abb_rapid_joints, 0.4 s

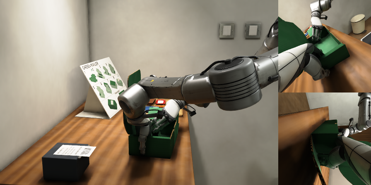R joints 22 39 -50 108 25 -29 -39, 633 -109 26, 75 5 -66, 2 99 10, 0, tips 17 42 133, 24 55 136, 5 56 134, -11 57 131. L joints 59 41 -68 83 101 -55 -54, 649 109 29, 0 0 -100, 7 100 0, 31, tips 15 -29 133, 25 -76 135, 6 -76 135, -11 -76 131. Torso joints 779. Base. Camera 538 1118 463, 12 -97 -22, -99 -13 -1
T_ROB_R: MoveAbsJ [21.5,39.3,-49.5,108.0,24.8,-28.6,-38.8], vmax, fine, tool0;
T_ROB_R: g_MoveTo 0.0;
T_ROB_R: Set_thumb [17.2,41.9,133.3];
T_ROB_R: Set_index [24.1,54.5,135.5];
T_ROB_R: Set_middle [5.3,55.8,134.2];
T_ROB_R: Set_ring [-10.8,56.9,130.9];
T_ROB_L: MoveAbsJ [59.4,41.4,-67.9,83.1,101.1,-55.3,-53.7], vmax, fine, tool0;
T_ROB_L: g_MoveTo 30.7;
T_ROB_L: Set_thumb [15.1,-29.2,133.3];
T_ROB_L: Set_index [25.0,-75.8,135.0];
T_ROB_L: Set_middle [6.4,-76.3,134.7];
T_ROB_L: Set_ring [-10.8,-75.7,130.8];
Set_torso [778.8];
Set_base [0.0,0.0,0.0];

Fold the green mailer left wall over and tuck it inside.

T_ROB_R: MoveAbsJ [21.4,39.0,-50.0,106.5,25.3,-27.9,-39.2], vmax, fine, tool0;
T_ROB_R: Set_thumb [20.2,68.7,121.3];
T_ROB_R: Set_index [20.8,37.7,127.8];
T_ROB_R: Set_middle [5.4,48.8,130.8];
T_ROB_R: Set_ring [-10.8,55.0,130.1];
T_ROB_L: MoveAbsJ [59.4,41.3,-67.8,82.8,101.2,-55.4,-53.9], vmax, fine, tool0;
T_ROB_L: g_MoveTo 38.6;
T_ROB_L: Set_thumb [14.1,-24.2,134.3];
T_ROB_L: Set_index [25.3,-77.5,135.0];
T_ROB_L: Set_middle [6.4,-79.8,135.4];
T_ROB_L: Set_ring [-10.8,-78.1,131.8];
Set_torso [778.0];
Set_base [0.0,0.1,0.0];
